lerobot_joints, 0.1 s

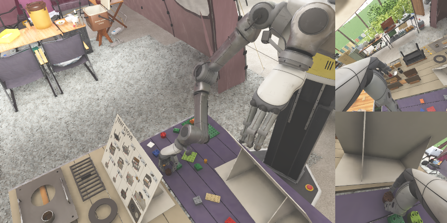R joints 17 36 -50 79 -4 -61 114, 618 -349 23, 20 14 -97, 62 -79 1, 14, tips 15 29 134, 17 71 135, 7 47 75, -11 43 67. L joints 91 45 -59 110 67 -97 80, 659 45 623, 0 0 -100, -100 0 0, 104, tips 9 10 133, 25 -112 135, 7 -113 135, -11 -113 131. Torso joints 841. Base. Camera 1090 192 1057, -51 -54 -67, -68 73 -7
{"right_j1.pos": 17.4, "right_j2.pos": 36.3, "right_j3.pos": -49.9, "right_j4.pos": 79.4, "right_j5.pos": -4.3, "right_j6.pos": -60.6, "right_j7.pos": 114.4, "right_grip.pos": 13, "right_thumb_x.pos": 15.0, "right_thumb_y.pos": 28.8, "right_thumb_z.pos": 133.9, "right_index_x.pos": 17.1, "right_index_y.pos": 70.7, "right_index_z.pos": 135.5, "right_middle_x.pos": 6.9, "right_middle_y.pos": 47.2, "right_middle_z.pos": 75.2, "right_ring_x.pos": -10.7, "right_ring_y.pos": 43.4, "right_ring_z.pos": 66.6, "left_j1.pos": 91.2, "left_j2.pos": 44.5, "left_j3.pos": -59.3, "left_j4.pos": 109.9, "left_j5.pos": 66.5, "left_j6.pos": -97.2, "left_j7.pos": 80.2, "left_grip.pos": 100, "left_thumb_x.pos": 8.8, "left_thumb_y.pos": 9.9, "left_thumb_z.pos": 133.1, "left_index_x.pos": 24.9, "left_index_y.pos": -112.4, "left_index_z.pos": 134.9, "left_middle_x.pos": 6.5, "left_middle_y.pos": -112.6, "left_middle_z.pos": 135.3, "left_ring_x.pos": -11.3, "left_ring_y.pos": -113.2, "left_ring_z.pos": 131.3, "t1.pos": 840.8, "forward.pos": 0.0, "left.pos": 0.0, "turn_left.pos": 0.0}

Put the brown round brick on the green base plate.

{"right_j1.pos": 17.4, "right_j2.pos": 36.3, "right_j3.pos": -49.9, "right_j4.pos": 79.4, "right_j5.pos": -4.3, "right_j6.pos": -60.6, "right_j7.pos": 114.4, "right_grip.pos": 0, "right_thumb_x.pos": 15.8, "right_thumb_y.pos": 44.8, "right_thumb_z.pos": 129.1, "right_index_x.pos": 19.4, "right_index_y.pos": 54.6, "right_index_z.pos": 130.1, "right_middle_x.pos": 6.9, "right_middle_y.pos": 47.2, "right_middle_z.pos": 73.1, "right_ring_x.pos": -10.7, "right_ring_y.pos": 44.4, "right_ring_z.pos": 63.6, "left_j1.pos": 91.2, "left_j2.pos": 44.5, "left_j3.pos": -59.3, "left_j4.pos": 109.9, "left_j5.pos": 66.5, "left_j6.pos": -97.2, "left_j7.pos": 80.2, "left_grip.pos": 100, "left_thumb_x.pos": 8.8, "left_thumb_y.pos": 9.9, "left_thumb_z.pos": 133.1, "left_index_x.pos": 24.9, "left_index_y.pos": -112.4, "left_index_z.pos": 134.9, "left_middle_x.pos": 6.5, "left_middle_y.pos": -112.6, "left_middle_z.pos": 135.3, "left_ring_x.pos": -11.3, "left_ring_y.pos": -113.2, "left_ring_z.pos": 131.3, "t1.pos": 840.7, "forward.pos": -0.1, "left.pos": 0.1, "turn_left.pos": 0.0}
